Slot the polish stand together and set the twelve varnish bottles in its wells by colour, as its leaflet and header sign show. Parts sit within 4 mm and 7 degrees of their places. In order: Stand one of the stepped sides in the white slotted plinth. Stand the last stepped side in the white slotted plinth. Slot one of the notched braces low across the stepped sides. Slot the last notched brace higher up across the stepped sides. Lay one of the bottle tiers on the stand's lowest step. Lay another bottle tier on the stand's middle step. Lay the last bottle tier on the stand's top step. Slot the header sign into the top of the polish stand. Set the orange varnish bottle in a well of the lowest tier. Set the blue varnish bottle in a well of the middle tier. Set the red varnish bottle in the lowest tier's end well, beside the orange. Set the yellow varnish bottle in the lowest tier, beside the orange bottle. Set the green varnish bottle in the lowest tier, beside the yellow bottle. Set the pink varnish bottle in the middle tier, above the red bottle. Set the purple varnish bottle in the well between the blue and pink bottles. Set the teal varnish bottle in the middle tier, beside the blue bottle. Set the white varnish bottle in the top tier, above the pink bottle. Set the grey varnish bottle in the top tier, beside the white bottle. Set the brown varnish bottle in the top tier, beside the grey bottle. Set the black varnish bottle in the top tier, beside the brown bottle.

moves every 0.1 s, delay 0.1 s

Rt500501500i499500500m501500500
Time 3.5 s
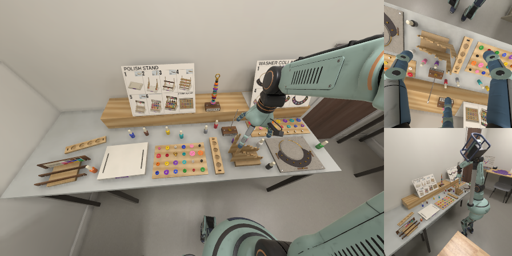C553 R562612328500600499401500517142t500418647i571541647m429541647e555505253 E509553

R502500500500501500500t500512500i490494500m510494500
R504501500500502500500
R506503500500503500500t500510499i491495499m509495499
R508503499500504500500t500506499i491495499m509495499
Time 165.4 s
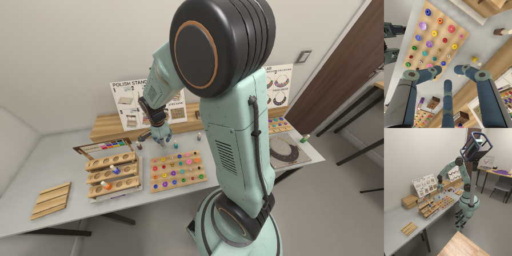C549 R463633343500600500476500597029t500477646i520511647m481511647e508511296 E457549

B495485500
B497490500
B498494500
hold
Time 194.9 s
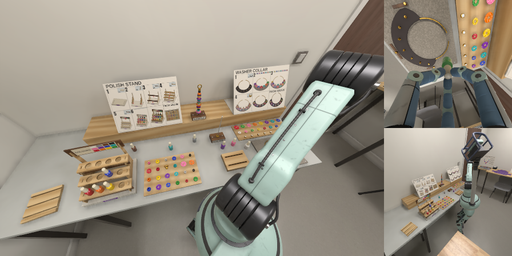C549 R645642374514597521551475583011t500486645i512507645m489506644e582532318 E457549

R437479490
R437480489
R438482488
R437484487499498501500
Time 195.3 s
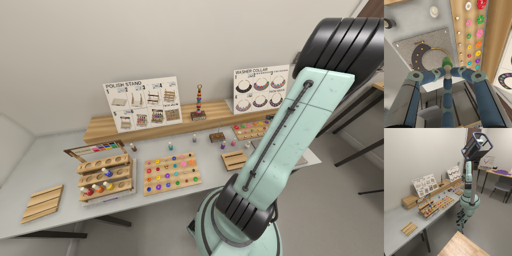C549 R618633369514597521551475583011t500486645i512507645m489506644e563518311 E457549

R437485486499497501500
R437485485499497501500
R437486485499496501500i492494495m508498497
R437488485499496501500
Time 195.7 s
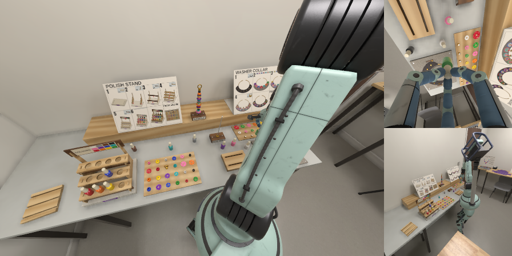C549 R591627363513597521547475585011t500486645i512507645m489506644e545509299 E457549

R437489484499496502500
R437489483500495502500
R436490482500495501500
R437492482499495501500
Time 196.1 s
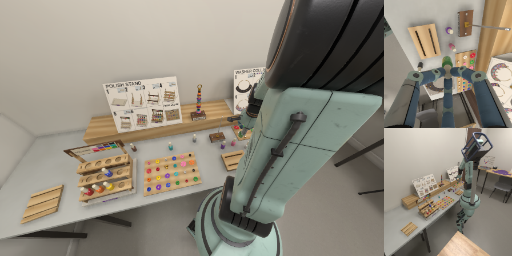C549 R564622356511597522542475587011t500486645i513506645m489506645e532504283 E457549

R436494481499494502500
R436495481499494502500
R437496480499495502500
R436497480499494502500
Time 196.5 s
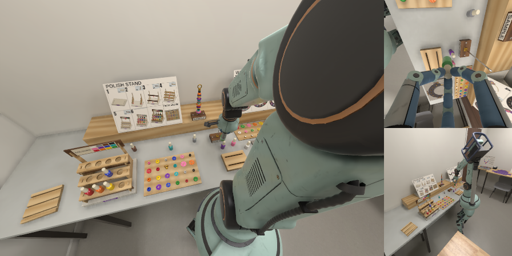C549 R537619348510597522535476591011t500486645i513506645m489506645e529503267 E457549

R437498480499494502500
R436499479499494501500t500507497i490495495m506497497
R437501479499494501500
R437503479499494502500
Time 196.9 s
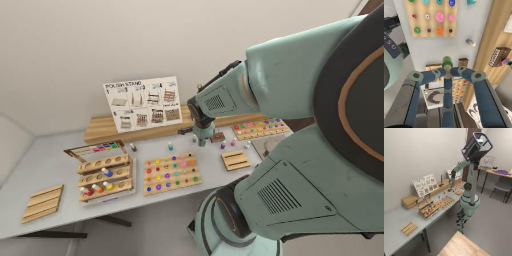C549 R510619338508597523527476593011t500486645i512507645m489506645e535503263 E457549

R437505478499494502500
R438507477499494502500
R436508477499494502500
R437509478499494502500
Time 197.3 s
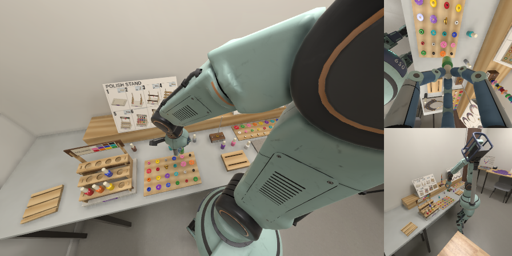C549 R483621329506597523519476595011t500486645i512507645m489506645e533503272 E457549

R438511478499494501500
R438514477500495501500
R437516477500495501500
R438518477499495501500
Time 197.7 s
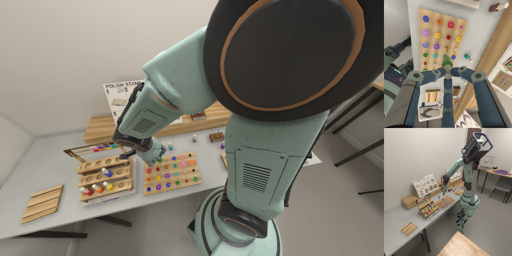C549 R457626319504597524512476596011t500486645i512507645m489506645e517505280 E457549

R439520477499495501500
R441522478500496502500
R441524478500496502500
R443526480500496501500
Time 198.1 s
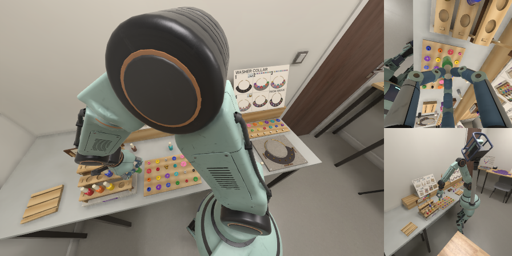C549 R432635309502597524505476597011t500486645i512507645m489506645e496513283 E457549

R448527482500497501500
R460523487500498501500
R472519491
R485515495500499501500
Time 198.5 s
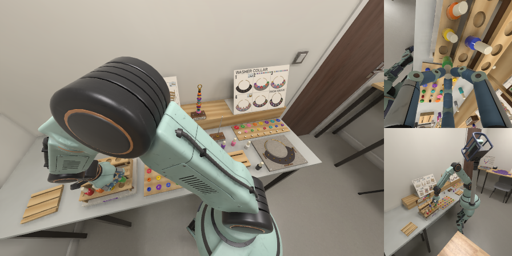C549 R413645303501597524502476597011t500486645i512507645m489506645e478524282 E457549

R494513498
R498508500
hold
hold
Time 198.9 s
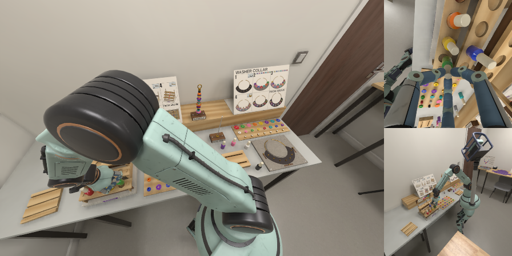C549 R410650302500597524501476597011t500486645i512507645m489506645e472528281 E457549

hold
hold
R501496501498500500500
R502491502495500500500
R502489502492500500500
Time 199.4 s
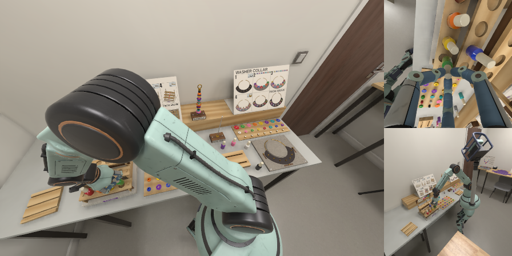C549 R410649302500598522501478598011t500486645i512507645m489506645e473528282 E457549

R502490502491500500500
R500495502492500500500
R499502502494500500500
R500508501496500500500
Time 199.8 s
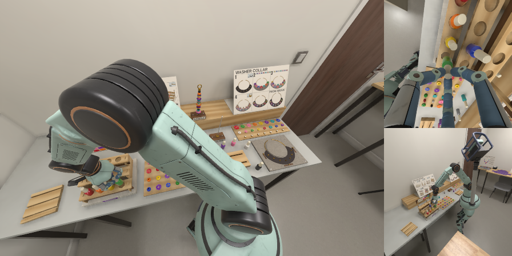C549 R410646302500599510501490599011t500486645i512507645m489506645e476526285 E457549

R500511500
R500508500
hold
hold
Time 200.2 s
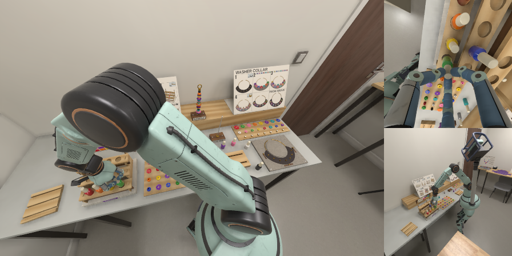C549 R410649303500600508501492600011t500486645i512507645m489506645e474528286 E457549

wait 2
R500504499
R500507499i490493494m507498497
R500509500
R500509500
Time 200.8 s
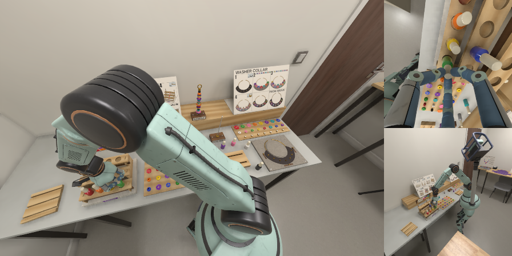C549 R410651302500600508501492600011t500486645i512507645m489506645e473528286 E457549

R500508500
R500506500
hold
hold
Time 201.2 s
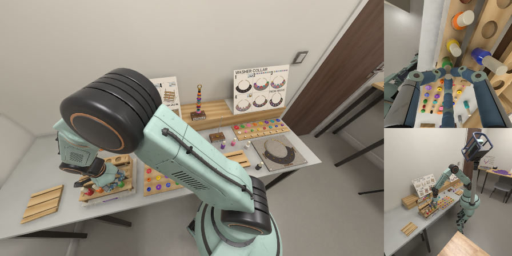C549 R410653302500600508501492600011t500487645i513507645m490507645e472530286 E457549

hold
R500500500
hold
hold
hold
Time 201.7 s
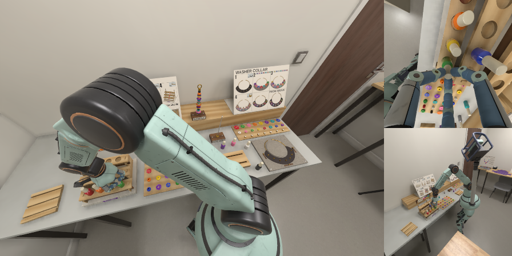C549 R410653302500600508501492600011t500486645i513507645m489507645e472530286 E457549

R500500500
hold
hold
hold
Rt500504498i492495496m505498498
Rt500501499i497498498m502499499
Rt500499500i501500500m499501500
Rt500498500i502501500m498502500
Rt500498500m498501500
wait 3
R500493500t500498500i502501500m498501500
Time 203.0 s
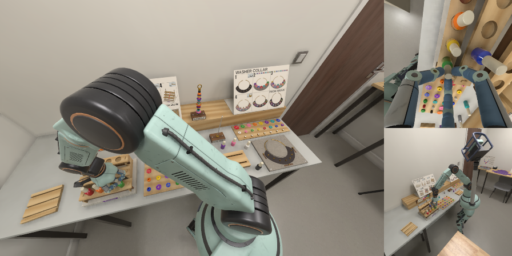C549 R410653302500600508501492600016t500483645i515508645m487508645e472530286 E457549

R501487500
R505487502i502501500
R510491506t500498501i502501501m497502501
R522495514t500497501i502502501m496502501
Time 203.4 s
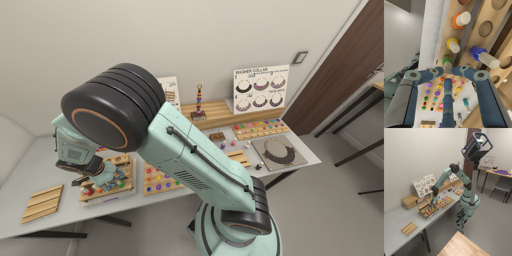C549 R411649303500600508501492600020t500481645i516509645m485509645e475527286 E457549

R534497521t500497501i502502501m496502501
R547499527
R555500529t500498501i502501501
R559501529500501500500
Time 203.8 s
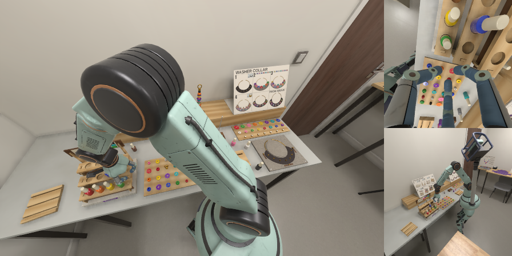C549 R425648311500600508501492600027t500479646i518511646m481511646e483521289 E457549

R560502529499502499500
R560503528499502499500
R560504527500503499500
R560504526500504499500
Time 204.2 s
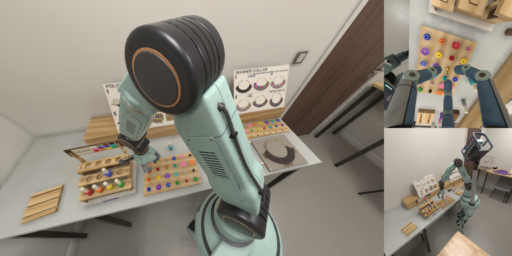C549 R451648323499600506503494600029t500477647i520511647m481511646e497515294 E457549

R562505526499504499500
R561505526499504499500
R561505525500504499500
R561505525500504499500
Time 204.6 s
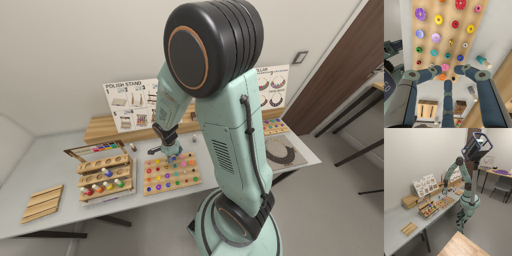C549 R477650335499600505509496599029t500477647i520511647m481511646e507512298 E457549

R562505525499504499500
R563506525499504499500
R563506524499505499500
R563506525499505499500
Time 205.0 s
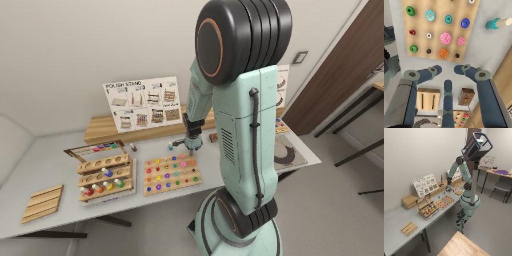C549 R504652345499600503515497599029t500477647i520511647m481511646e517512305 E457549

R562507525499504499500
R562507525499504498500
R563507526500504498500
R562506527500504499500
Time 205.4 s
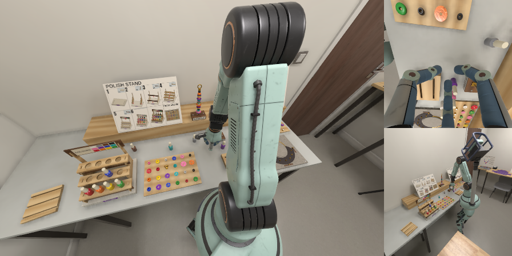C549 R531655355499600501521499598029t500477647i520511647m481511646e528515314 E457549

R561506527499504499500
R559506528499503498500
R554506528500502498500
R544505524500502499500
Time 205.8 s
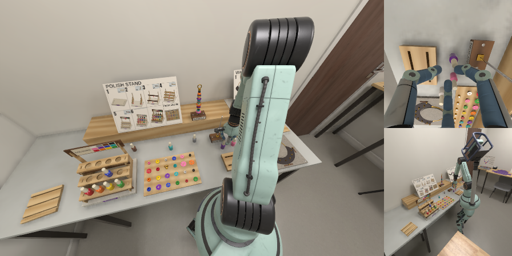C549 R557658366499600500526500596029t500477647i520511647m481511646e541520323 E457549

R532505519
R517507512
R507509506
hold
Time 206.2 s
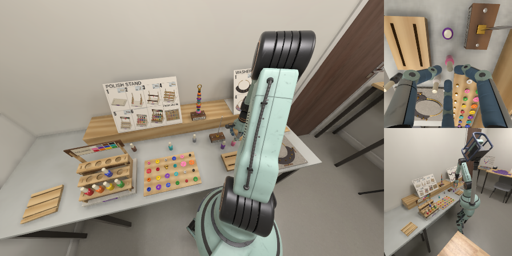C549 R571660374499600500528501596029t500477647i520511647m481511646e549526328 E457549

R500502500
hold
hold
hold
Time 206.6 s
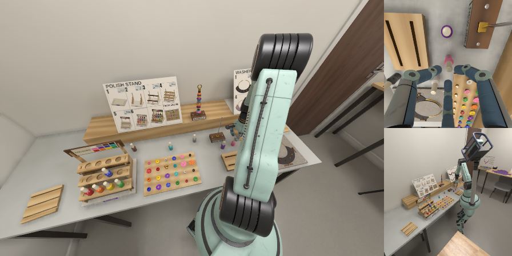C549 R571662374500600500528500596029t500477647i520511647m481511646e550527330 E457549

R500509501t500503499i497498499m502499499
R499518502500500499500t500506498i493496497m506496498
R499520503t500505500i496498500m503498501
R500517501i498499501
